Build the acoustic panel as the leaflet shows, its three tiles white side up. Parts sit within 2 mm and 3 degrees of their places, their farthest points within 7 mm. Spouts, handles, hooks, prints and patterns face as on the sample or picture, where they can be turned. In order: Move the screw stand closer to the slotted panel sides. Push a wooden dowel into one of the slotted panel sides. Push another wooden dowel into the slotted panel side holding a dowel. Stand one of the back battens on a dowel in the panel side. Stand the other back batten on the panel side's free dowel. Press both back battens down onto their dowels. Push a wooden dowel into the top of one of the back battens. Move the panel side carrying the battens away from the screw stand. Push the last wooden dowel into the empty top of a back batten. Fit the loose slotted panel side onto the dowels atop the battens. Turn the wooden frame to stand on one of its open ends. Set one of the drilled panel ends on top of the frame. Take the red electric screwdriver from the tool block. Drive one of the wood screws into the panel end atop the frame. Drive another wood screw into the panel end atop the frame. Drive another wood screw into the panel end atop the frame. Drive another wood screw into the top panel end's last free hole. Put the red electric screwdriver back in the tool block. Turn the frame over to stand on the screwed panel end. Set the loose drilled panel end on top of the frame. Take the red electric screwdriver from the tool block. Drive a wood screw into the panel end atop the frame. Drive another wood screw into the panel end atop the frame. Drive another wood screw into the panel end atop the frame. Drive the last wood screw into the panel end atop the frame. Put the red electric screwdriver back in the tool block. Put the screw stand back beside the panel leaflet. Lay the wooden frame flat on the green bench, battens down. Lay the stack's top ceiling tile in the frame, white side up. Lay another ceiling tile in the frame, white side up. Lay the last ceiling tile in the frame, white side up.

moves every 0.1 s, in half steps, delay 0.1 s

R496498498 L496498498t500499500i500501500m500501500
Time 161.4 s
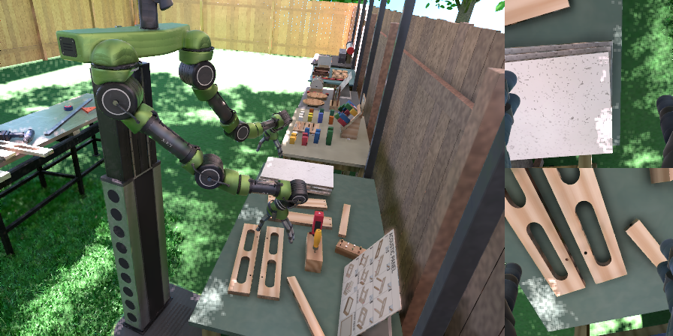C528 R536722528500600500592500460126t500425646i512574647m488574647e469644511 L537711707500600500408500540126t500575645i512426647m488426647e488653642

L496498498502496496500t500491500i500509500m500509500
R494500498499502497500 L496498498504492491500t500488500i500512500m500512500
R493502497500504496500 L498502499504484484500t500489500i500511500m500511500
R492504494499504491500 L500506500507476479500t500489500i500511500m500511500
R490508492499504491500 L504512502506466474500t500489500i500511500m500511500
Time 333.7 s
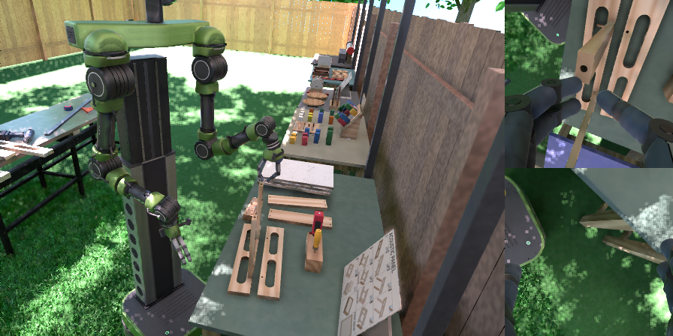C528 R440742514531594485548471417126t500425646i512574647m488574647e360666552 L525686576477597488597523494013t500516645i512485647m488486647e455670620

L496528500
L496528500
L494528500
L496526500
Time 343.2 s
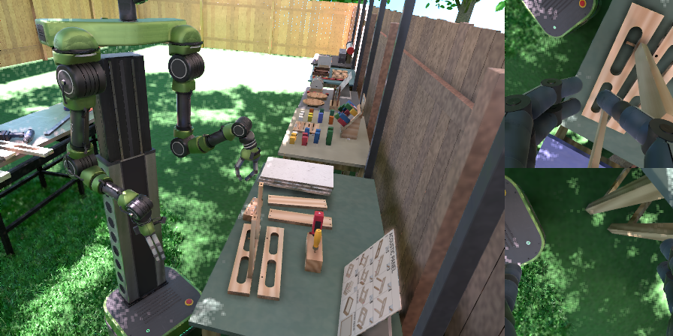C528 R414742516531594484548471417126t500425646i512574647m488574647e334666554 L502693590480596482595524521013t500516645i512485647m488486647e423669624

L523596611501458498500
L525598612501460498500
L525600612501460498500
L525600612501462498500
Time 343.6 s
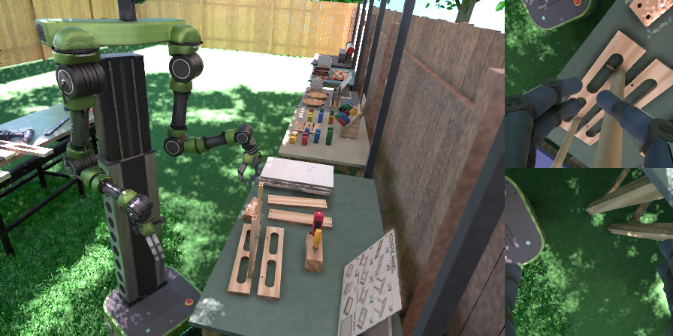C528 R414742516531594484548471417126t500425646i512574647m488574647e334666554 L506706605484596479589524538013t500516645i512485647m488486647e416668622

L524602609501462498500
L524602609501462498500
L525604608501462498500
L526606606503462499500
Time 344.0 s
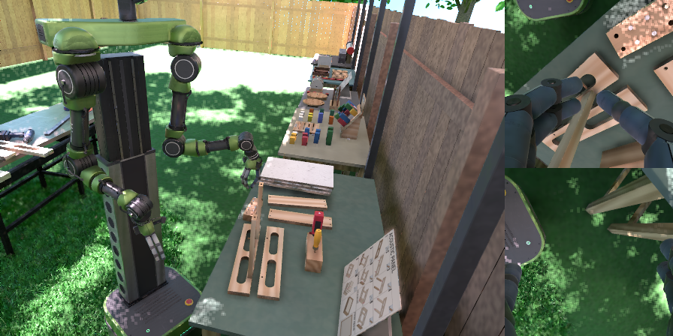C528 R414742516531594484548471417126t500425646i512574647m488574647e334666554 L510721621489596475580524555013t500516645i512485647m488486647e417668619

L525610603503462499500
L523612596503464497500
L519612586503468499500
L517608570503472499500
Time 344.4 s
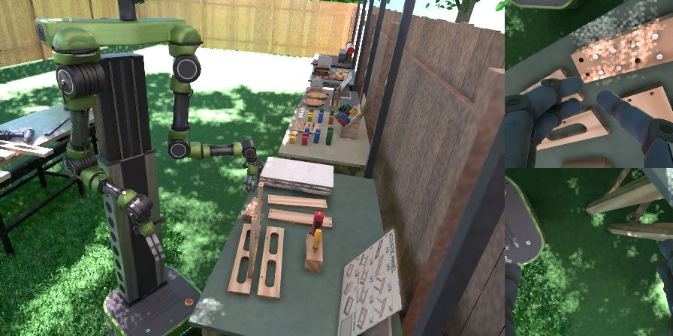C528 R414742516531594484548471417126t500425646i512574647m488574647e334666554 L514738636494596474568523570013t500516645i512485647m488486647e423669618

L511594548
L506574528501488498500
L501548513
L500524504501498498500
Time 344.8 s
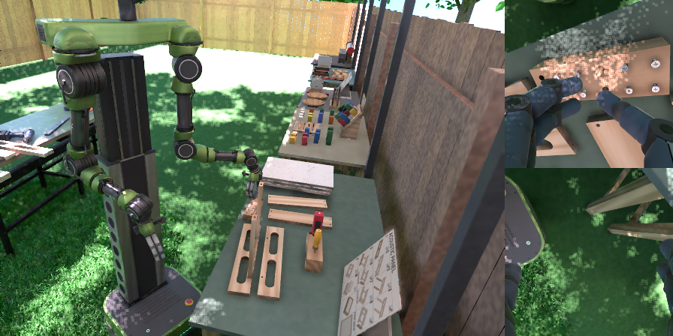C528 R415742516531594484548471417126t500425646i512574647m488574647e334666554 L516752643496596473560523576013t500516645i512485647m488486647e429669619

hold
hold
hold
hold
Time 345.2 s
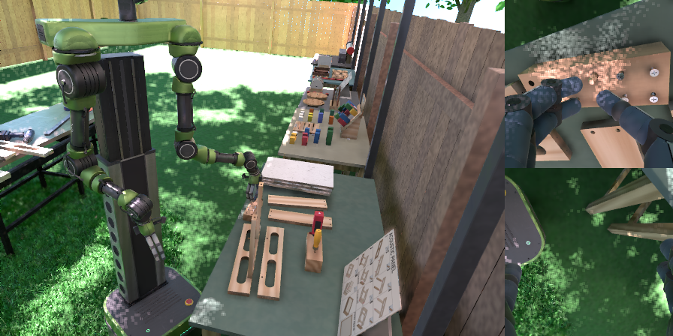C528 R414742516531594484548471417126t500425646i512574647m488574647e334666554 L516754644497596474560523577013t500516645i512485647m488486647e429669619

hold
L498512499
L498524499
L496534498
L498536499
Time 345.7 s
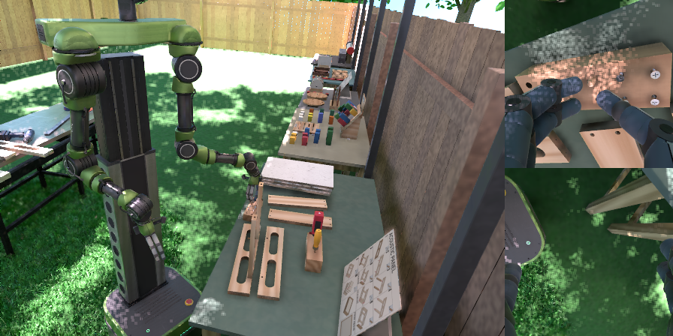C528 R414742516531594484548471417126t500425646i512574647m488574647e334666554 L516757644497596474560523577013t500516645i512485647m488486647e430670619

L498526499
hold
Lt500501501
hold
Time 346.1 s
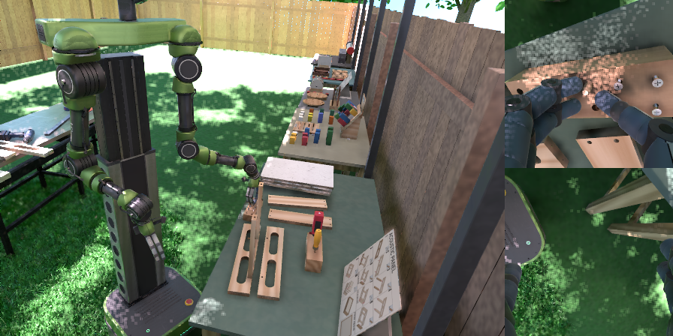C528 R414742516531594484548471417126t500425646i512574647m488574647e334666554 L516759644498597474560522577011t500514644i512485647m488486647e431670620

hold
Lt500503502
hold
Lt500504502
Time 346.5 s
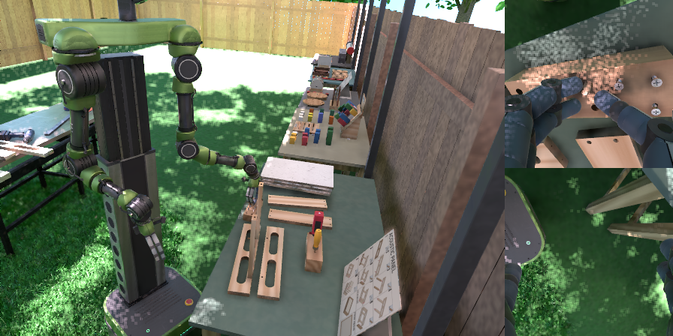C528 R414742516531594484548471417126t500425646i512574647m488574647e334666554 L516759644498597474560522577011t500514645i512485647m488486647e431670620

L495500496
L495496496t500505502
L495496496t500505502
L495498496
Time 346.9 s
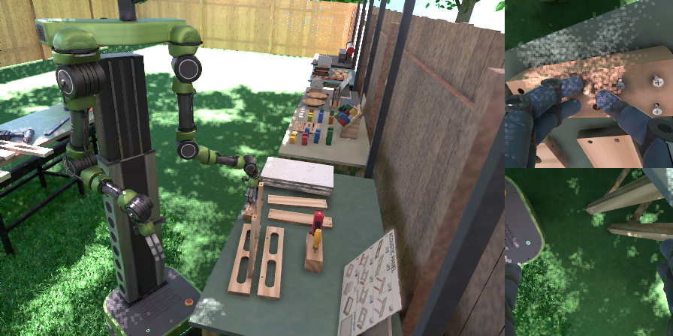C528 R414742516531594484548471417126t500425646i512574647m488574647e334666554 L516759643497597474560522577014t500516646i512485647m488486647e431670619

L495504496500500500500
L497510497
hold
L496510498
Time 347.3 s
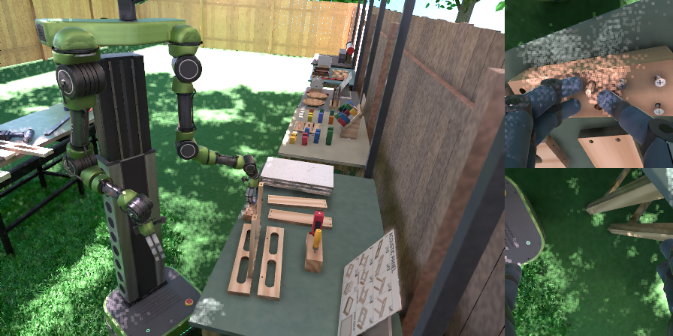C528 R414742516531594484548471417126t500425646i512574647m488574647e334666554 L516759643498597475560522577014t500516646i512485647m488486647e430670619

hold
hold
Lt500503501
Lt500496501i500505500m500506500
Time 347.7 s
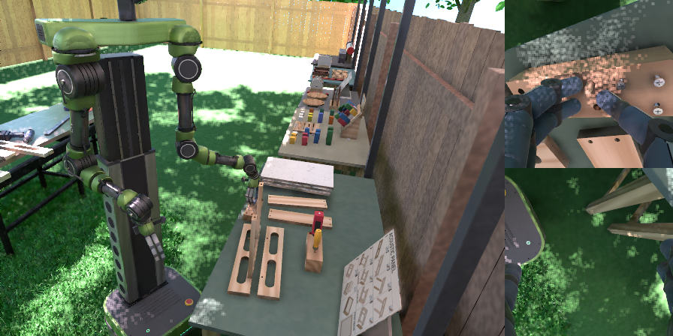C528 R414742516531594484548471417126t500425646i512574647m488574647e334666554 L516759643498597475560521577013t500516645i512485647m488486647e430670619

Lt500496500
Lt500495500i500505500
Lt500495500i500505500m500506500
Li500505500m500505500
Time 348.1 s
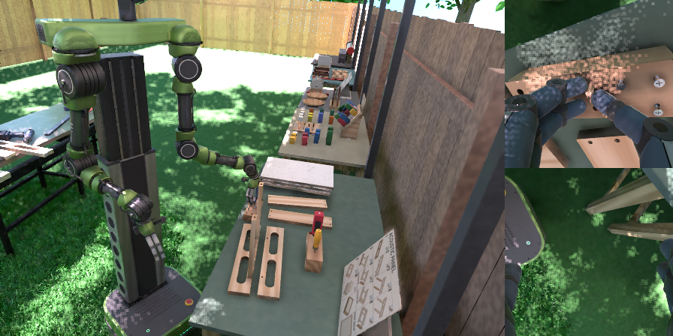C528 R414742516531594484548471417126t500425646i512574647m488574647e334666554 L516759643498597475560521577002t500510645i512490647m488492647e430670619

Lt500501500i500502499m500501499
L494506498t500497498i500506497m500503498
Lt500492495i500509495m500506496
Lt500490495i500510495m500508496
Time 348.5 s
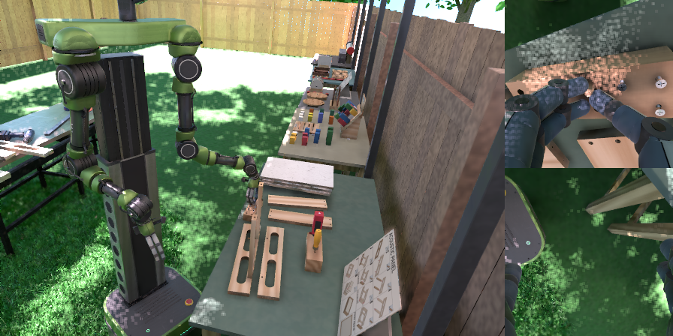C528 R414742516531594484548471417126t500425646i512574647m488574647e334666554 L516760643498597474560522577000t500508644i512491646m488496645e431670619

Lm500506497
Lt500492497i500510496
hold
hold
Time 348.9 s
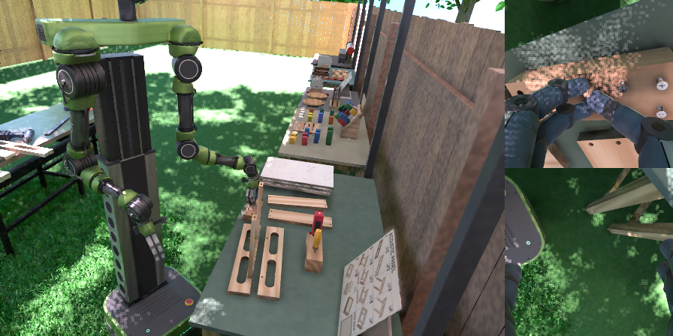C528 R414742516531594484548471417126t500425646i512574647m488574647e334666554 L516760643498597474560522577000t500507643i512491646m488498644e431670619

L496486498
L499470497
L502454494
L512444487501502503500t500494498i500510496m500502499
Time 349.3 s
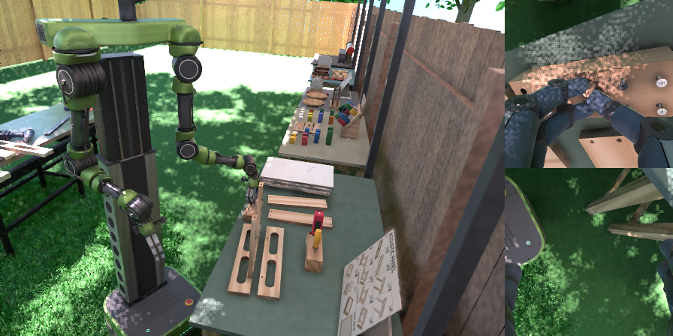C528 R415742516531594484548471417126t500425646i512574647m488574647e334666554 L516757643497597474560522577000t500507643i512491646m488498644e429670619

L528440468502504505500t500498500i500507498m500499501
L546438446503506508500t500499500i500506498m500498501
L563434420502510510500
L573432402502512510500
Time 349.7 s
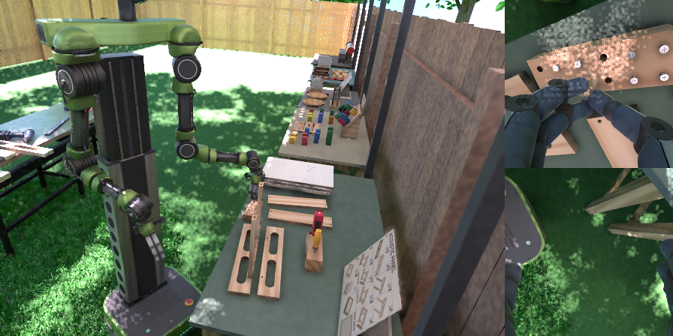C528 R414742516531594484548470417126t500425646i512574647m488574647e334666554 L523747635493597476562523575000t500508645i512491647m488497645e432670620

L571430391502516512500t500497499m500501500
L568428383502518512500t500496498i500507497
L559426377501520509500t500497499i500506498
L552424374501520509500
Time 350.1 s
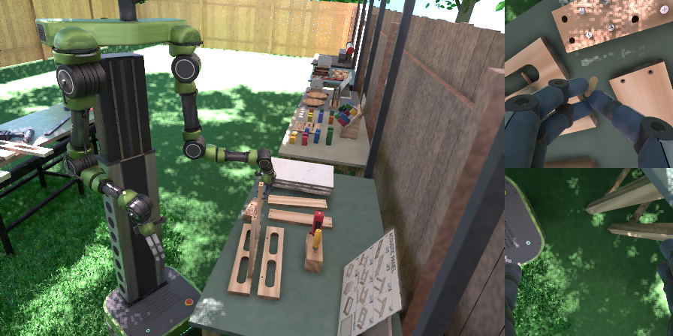C528 R415742516531594484548471417126t500425646i512574647m488574647e334666554 L532738620486597478566525570000t500508644i512491647m488497645e442669620

L544422373500520506500t500496499i500507497m500501499
L536422372500522506500t500497499i500506497
L527422371500524504500t500495498i500507497
L519420369500524504500t500497499i500506498
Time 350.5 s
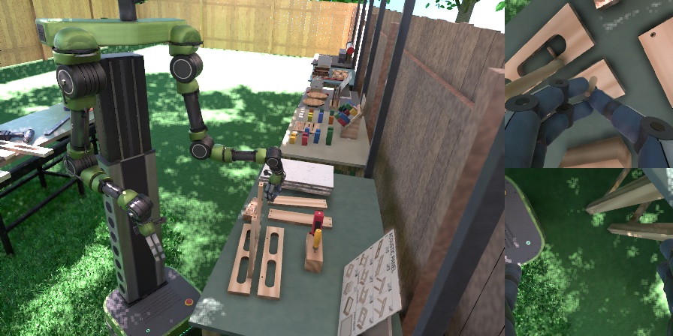C528 R415742516531594484548471417126t500425646i512574647m488574647e334666554 L538726601481596481573527563000t500508645i512491647m488497645e451668617

L513420369498526504500t500496498i500507497
L507420369497526503500t500497499i500506497
L498420367497526501500
L492420367497528501500
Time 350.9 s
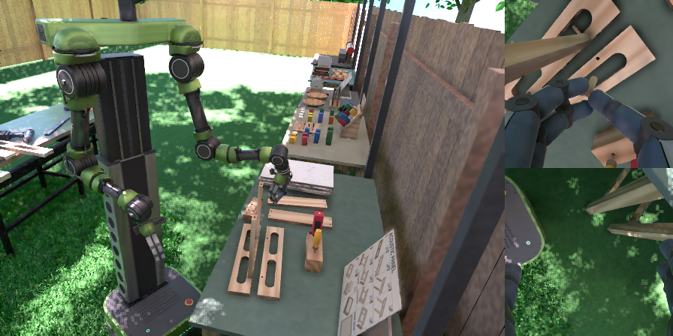C528 R415742516531594484548471417126t500425646i512574647m488574647e334666554 L540714581477596483580528552000t500508645i512491646m488497645e458666611

L483420368496528498500i500506498
L478420370496528498500
L469422370494530498500
L465422371494530498500
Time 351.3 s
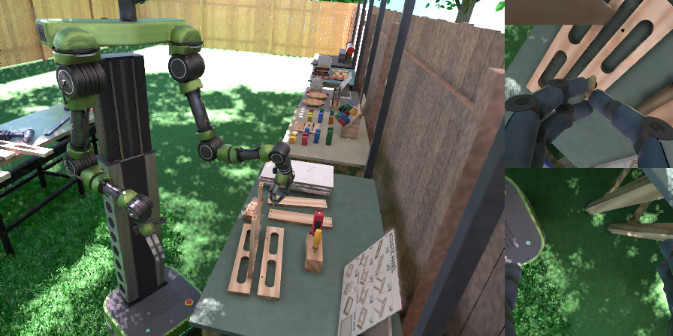C528 R415742516531594484548471417126t500425646i512574647m488574647e334666554 L538703561475596486587528539000t500508645i512491647m488497645e463663603

L458424372494530498500
L452424374494530498500
L445426376493530495500
L441428376493532495500
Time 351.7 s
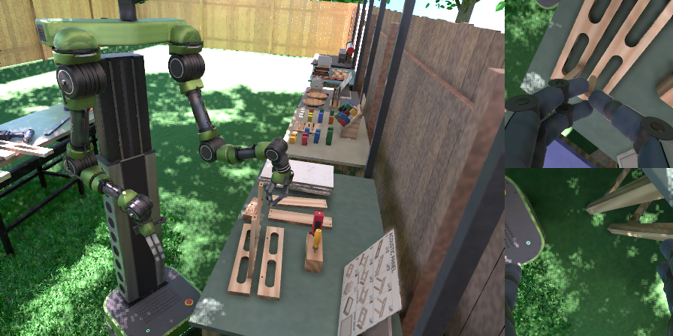C528 R415742516531594484548471417126t500425646i512574647m488574647e334665554 L531691542475596487593528524000t500508645i512491647m488497645e465661595

L434432377492532494500
L428436382492532494500
L425446387492530492500
L425460398492528492500
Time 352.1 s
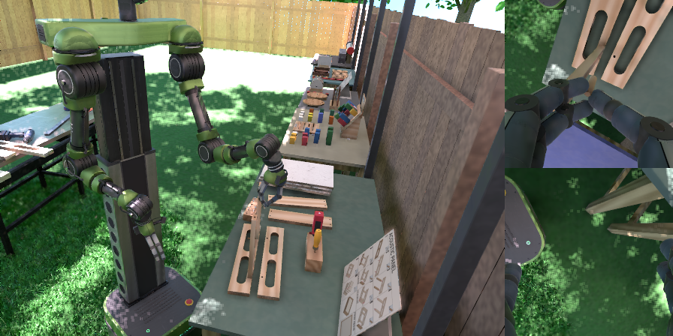C528 R414742516531594484548471417126t500425646i512574647m488574647e334665554 L522682523476596488597525508000t500508645i512491647m488497645e464658587

L441486424493522495500
L459510453
L479520478
L490516494498504499500
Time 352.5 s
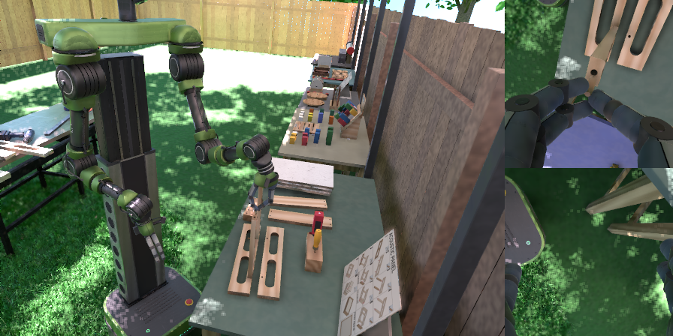C528 R414742515531594484548471417126t500425646i512574647m488574647e334665555 L514682513477597488597523498000t500508645i512491647m488497645e461657583

hold
hold
hold
L499498502
L499500502
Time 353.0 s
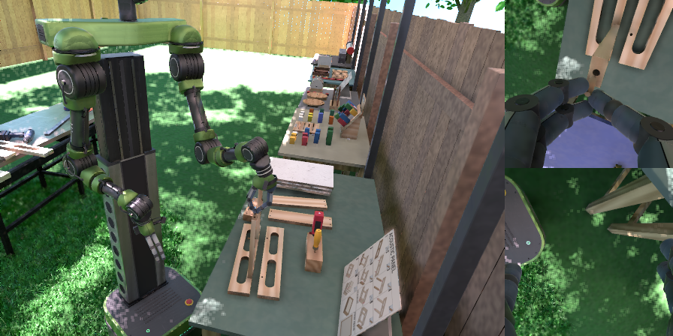C528 R414742516531594484548471417126t500425646i512574647m488574647e334665555 L514682513477597488597522497000t500508645i512491647m488497645e461658584

L500506504494500500500
L500512506487500499500
hold
hold
L498502504
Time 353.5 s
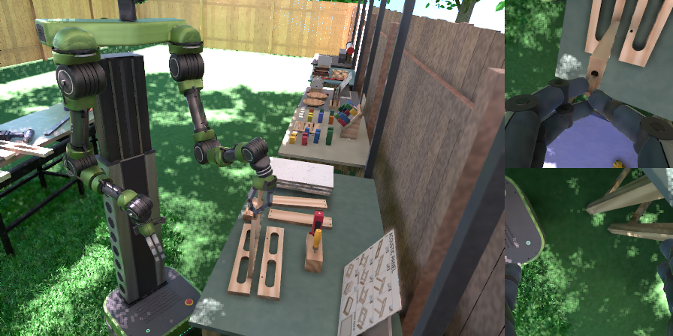C528 R414742516531594484548471417126t500425646i512574647m488574647e334665555 L514684513478596483597522496000t500508645i512491647m488497645e460659587

hold
hold
hold
L497502501
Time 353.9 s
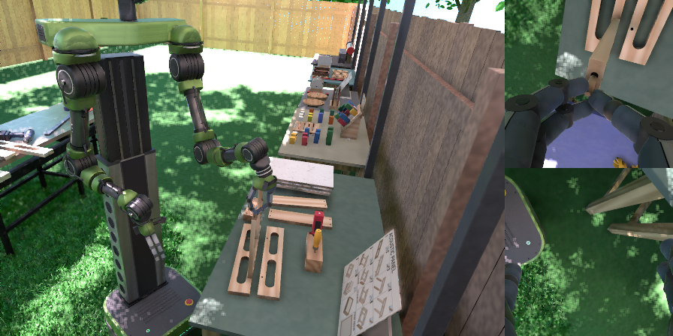C528 R414742516531594484548471417126t500425646i512574647m488574647e334665555 L514684513478596482597522495000t500508645i512491647m488497645e460659587

L497508501
L497512501
L497514501
hold
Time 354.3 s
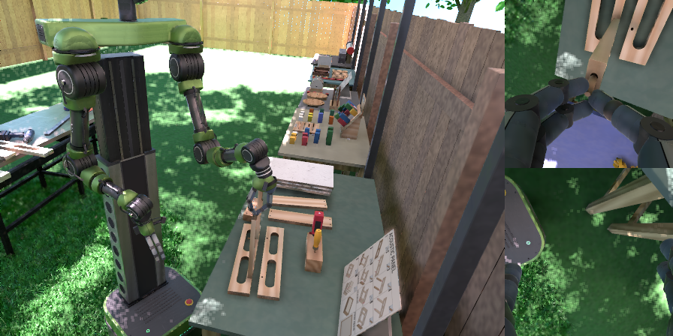C528 R414742516531594484548471417126t500425646i512574647m488574647e334665555 L514685513478596482597522495000t500508645i512491647m488497645e459660587

L499506502t500496498i500507497m500501500
Lt500495498i500508497m500502500
L499502502501498498500t500494497i500509496m500503499
L497502501t500493497i500510496m500504498
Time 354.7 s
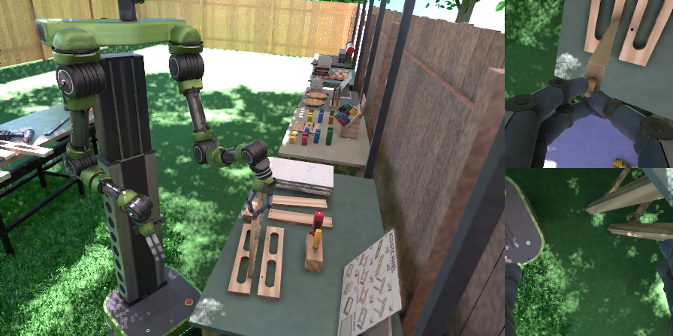C528 R414742516531594484548471417126t500425646i512574647m488574647e334666554 L514686514478596482598522496000t500508644i512491647m488498645e459660587

Lt500492496i500511495m500504498
Lt500491496i500512495m500505498
hold
L497506501
L497510501
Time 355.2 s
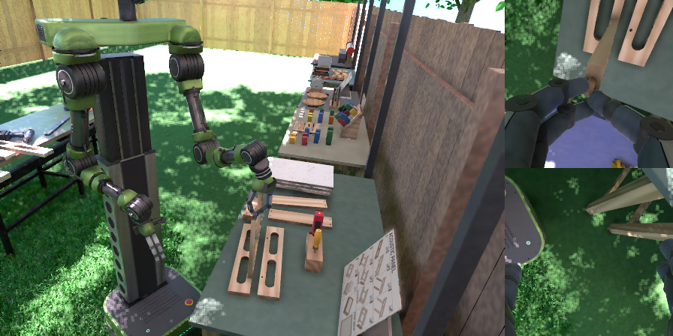C528 R414742516531594484548471417126t500425646i512574647m488574647e334666554 L514686514479596483598521496000t500507644i512491647m488499644e459660587

L497512501
L497514501
hold
hold
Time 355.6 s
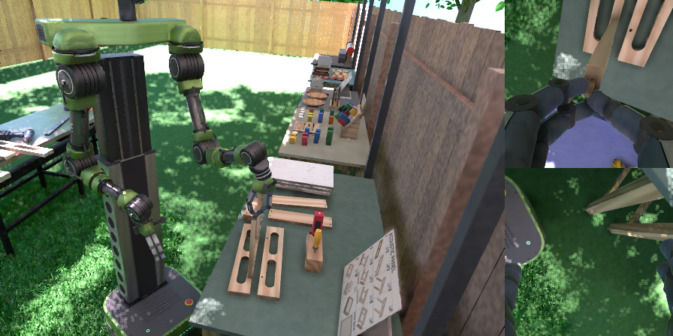C528 R414742516531594484548471417126t500425646i512574647m488574647e334665554 L514687513479596482598521496000t500507644i512491647m488499644e459660588

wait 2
L497504501t500496499i500506498m500502499
L497500501t500501500i500501500m500501500
L497496501t500502500i500499500m500498500
L497488501t500503500i500497500m500497500
L499474502t500503500i500496500m500496500
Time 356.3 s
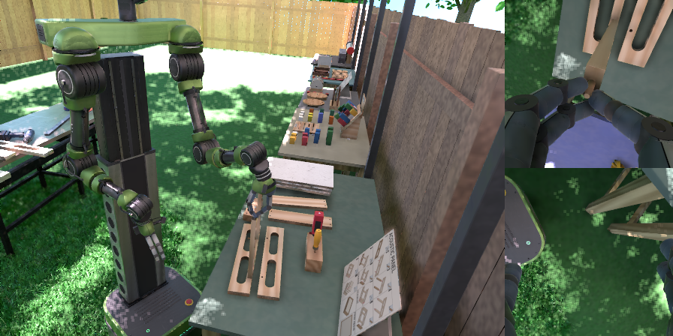C528 R415742516531594484548471417126t500425646i512574647m488574647e334666554 L514688513479596483598521496000t500509644i512490647m488498645e459660588

L500462500t500505500i500495499m500491501
L507464499502502501500t500504501i500497500m500490502
L513472495506502502500t500503501
L518484492507502503500t500502501m500495501
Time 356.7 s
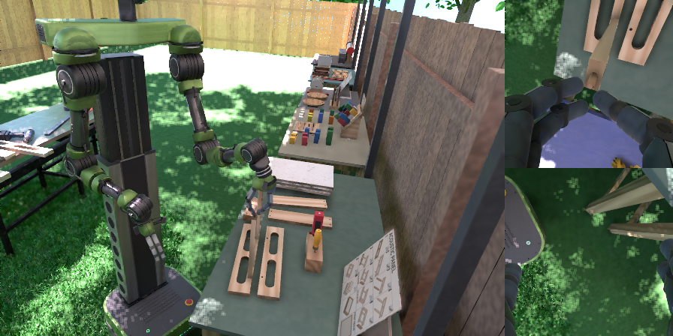C528 R414742516531594484548471417126t500425646i512574647m488574647e334665555 L514683513478596483598521496009t500514645i512485647m488490646e460659586

L516496492508502501500
L513508495m500498500
L505518498t500501500
L502526501
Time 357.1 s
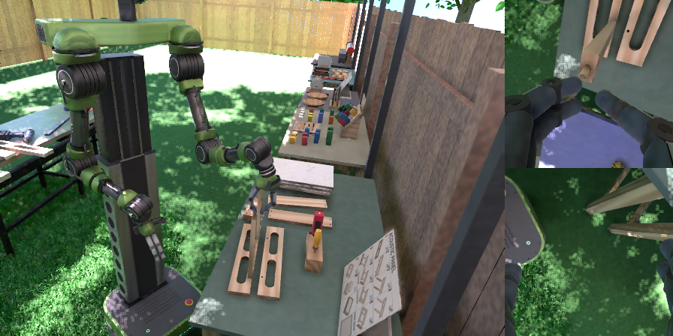C528 R415742515531594484548471417126t500425646i512574647m488574647e334665554 L517683512477597487597522496012t500515645i512485647m488486646e463657583

L499530502500500500500
L497530501
L497534501
L497536501
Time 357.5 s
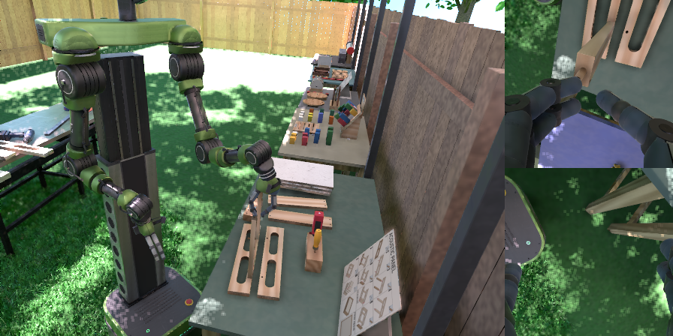C528 R414742516531594484548470417126t500425646i512574647m488574647e334665554 L517686512477597487597522496013t500516645i512485646m488486646e462657583

L496538500
L496540500
L496542500
L496542500i500498504
